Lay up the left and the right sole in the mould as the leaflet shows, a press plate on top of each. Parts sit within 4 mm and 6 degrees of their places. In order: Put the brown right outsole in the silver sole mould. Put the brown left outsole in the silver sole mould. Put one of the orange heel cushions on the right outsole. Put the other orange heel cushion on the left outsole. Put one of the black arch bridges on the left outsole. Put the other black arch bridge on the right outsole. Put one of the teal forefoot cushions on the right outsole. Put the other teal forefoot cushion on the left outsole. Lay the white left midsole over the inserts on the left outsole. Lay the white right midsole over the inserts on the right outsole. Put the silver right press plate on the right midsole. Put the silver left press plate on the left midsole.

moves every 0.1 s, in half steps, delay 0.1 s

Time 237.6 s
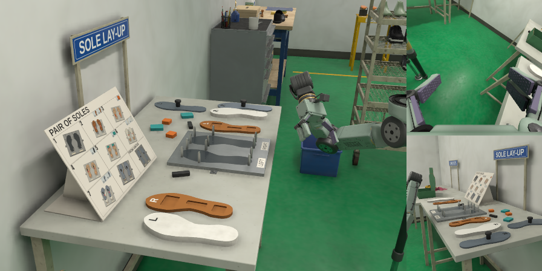C524 R598641565515556418412470464120e633678650

hold
R498492499500498503500
R492482497501496508460
R480480490506488522500
R465486483511478541500
R452494477514468557500
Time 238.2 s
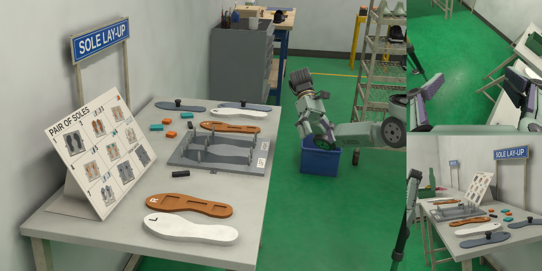C524 R593638563512561422421458454102e626672649

R444498474515464562500e449448488
R443498473518460562500e455440493
R443498473518456562500e464428500
R441500472520454559500e464432494
R440502473521454557500e459446481
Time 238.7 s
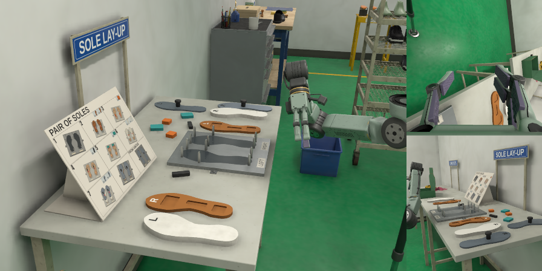C524 R578638556501577436476438425080e614656646

R440504473522452556500e467438484
R441506474524450554500e471442485
R441506474526446551500e464450472
R443508473527446547500e462466465
R439508470527444547500e471446472
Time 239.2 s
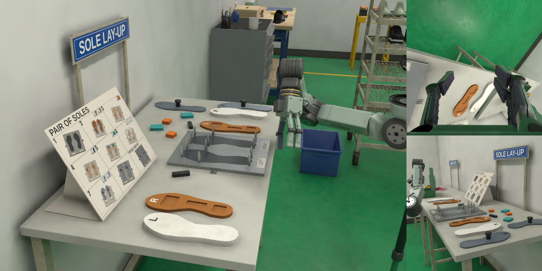C524 R563639549489587452541460418080e604642639

R440510473530444543500e479440478
R440510476531442542500e473452466
R440514473532440537500e469466458
R440516473533440536500
R438514472534438534500
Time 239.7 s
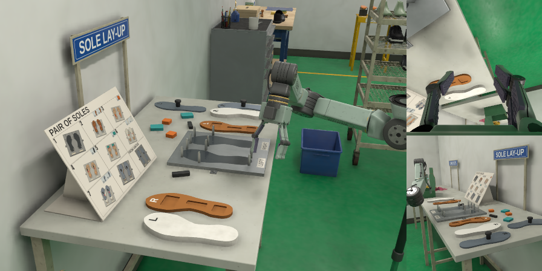C524 R545642541477593471588508454080e596631630

R443516473535440530500
R441520472536438528500
R440520473537438527500e479474456
R440520473538438522500e482470455
R440522473540438521500e481472450
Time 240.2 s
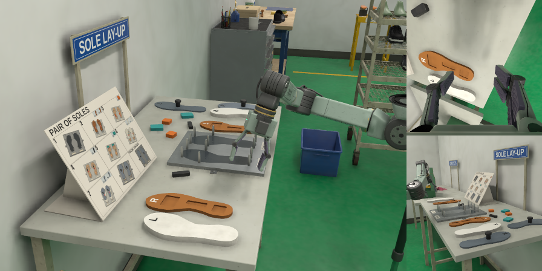C524 R531646535468594486594533509080e589624617

R438526472541436519500e481480447
R438526472540438516500e482484445
R439526470541438512500e484484442
R441528472543438510500e486486440
R440530473544438509500e487490439
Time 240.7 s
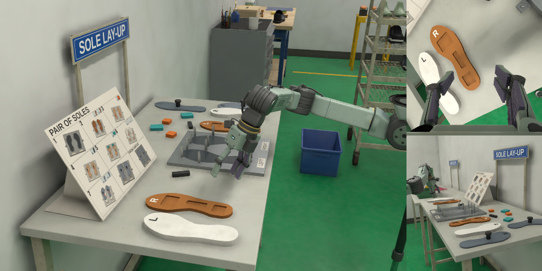C524 R513654526460592502562525574080e585619601

R441530474542440508500
R444530474540444504500
R456526478532456502500
R471518485522470502500
R485510493512484501500
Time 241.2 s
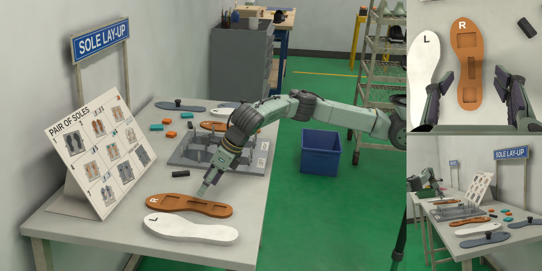C524 R502659521455589511528502596080e582619586

R493506499504494501500
hold
hold
R500502500
R496508499
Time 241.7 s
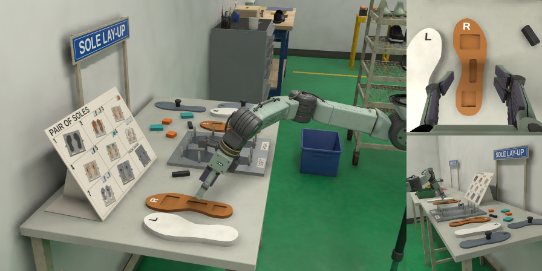C524 R501660521455588512525500597080e582619586

R487518500
R479532501
R472542503500498500500
R476540504
R483532505500500500465
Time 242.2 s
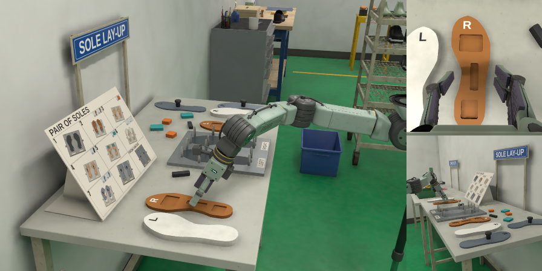C524 R496668521455589512525500597080e581624584

R490518503
R494510501
R498502499
hold
hold
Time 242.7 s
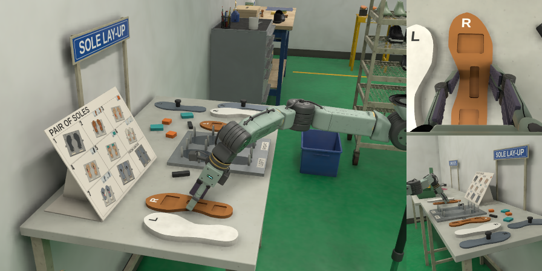C524 R495671522455589512525500597060e581625583

hold
hold
hold
hold
hold
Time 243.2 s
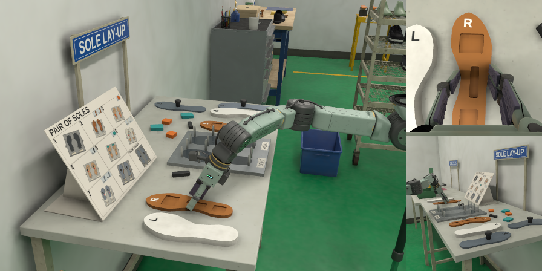C524 R495671522455589512525500597055e581625583

R500496500
hold
hold
hold
R502486501
R502470504
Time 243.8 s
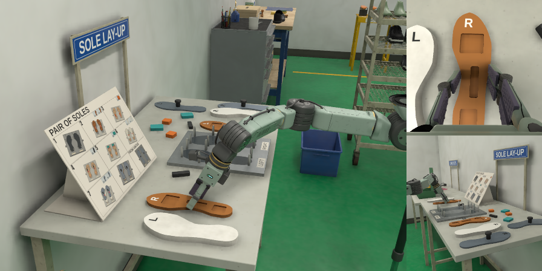C524 R495671522455589512525500597054e581625583

R505446514
R509432530
R516434558500498500500
R522446583500498500500
R525460598500498500500e522478596
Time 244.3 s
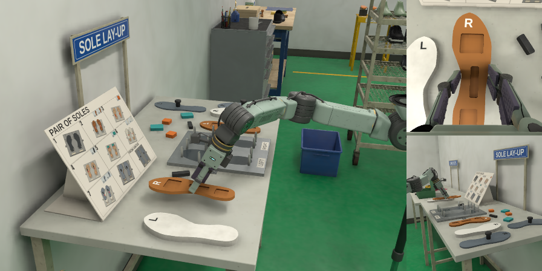C524 R497656530455588511524500597054e583619594

R526468599e527480595
R528474601500498500500e531486593
R528476601e535492588
R527480605e541496588
R527484605501498498500e543498582
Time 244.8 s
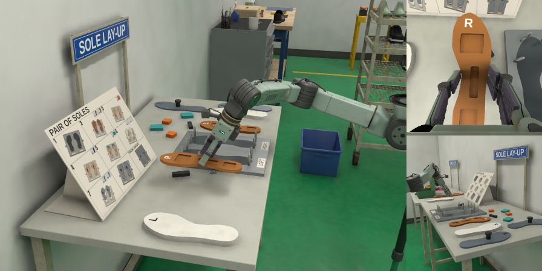C524 R505648557454588510522500597054e592615619

R528490603e547502580
R529492606e549504577
R527494605498498499500e553508575
R528498603e556514572
R530502605500498500500e559512567
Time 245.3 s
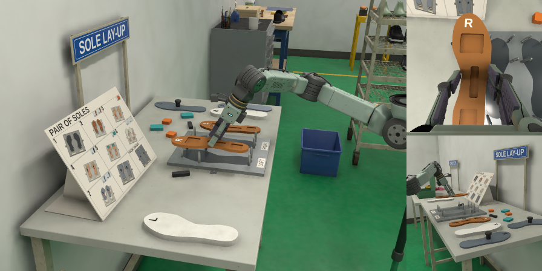C524 R512646584454588509521500598054e606617639

R530506605
R527508602501498498500
R528510603
R528516603500498500500e563520549
R528516601e564518545
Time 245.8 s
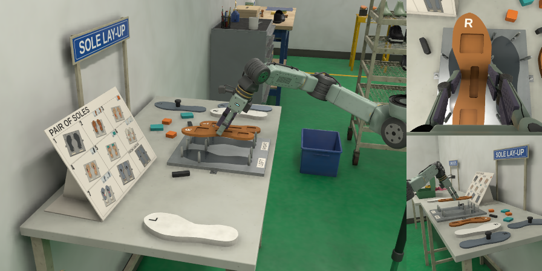C524 R519648611454589509519500598054e622623654

R524518595500498500500e557520537
R522518583
R516514561
R510508539
R506502518
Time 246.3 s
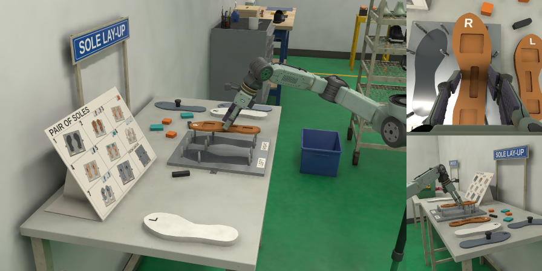C524 R525653632454589508518501598054e633628660

hold
R500498500
hold
R498500499
R496504499498500499500
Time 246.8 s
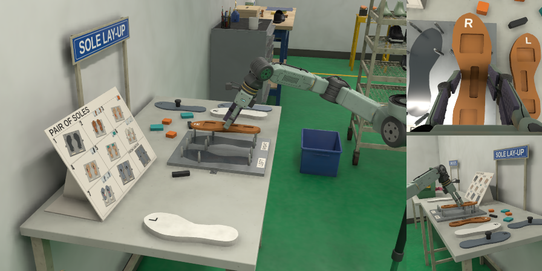C524 R525653634454589508518500598054e633628661

R491512498
R491532498
R496548499
R498552499e505520504
R500544500500500500500e503516502
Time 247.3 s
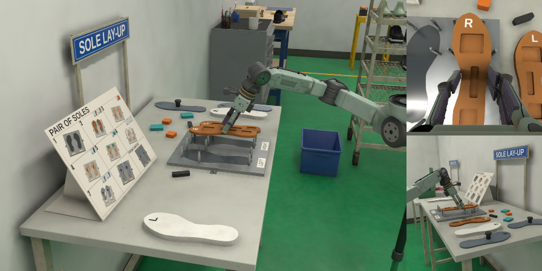C524 R524662634455589508518501598054e632632661

R503532500
R501524498
R500512500
hold
hold
